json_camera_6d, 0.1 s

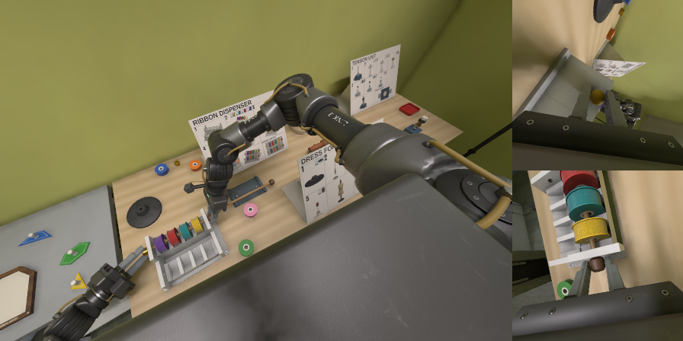R -162 168 663, -23 83 51, -48 -55 68, 26. L -374 273 598, 49 -60 63, -17 -77 -61, 25. Base. Camera 737, 0 -56 -83
{"right": {"position": [-0.162, 0.168, 0.663], "rotation": [-0.848, 0.087, -0.523, -0.478, -0.551, 0.684], "gripper": 0.026}, "left": {"position": [-0.374, 0.273, 0.598], "rotation": [-0.854, -0.193, 0.484, -0.170, -0.775, -0.609], "gripper": 0.025}, "base": [0.000, 0.000, 0.000]}

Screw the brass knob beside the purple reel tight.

{"right": {"position": [-0.163, 0.168, 0.663], "rotation": [-0.848, 0.079, -0.523, -0.474, -0.552, 0.685], "gripper": 0.012}, "left": {"position": [-0.372, 0.273, 0.598], "rotation": [-0.874, -0.463, 0.150, 0.079, -0.439, -0.895], "gripper": 0.012}, "base": [0.000, 0.000, 0.001]}
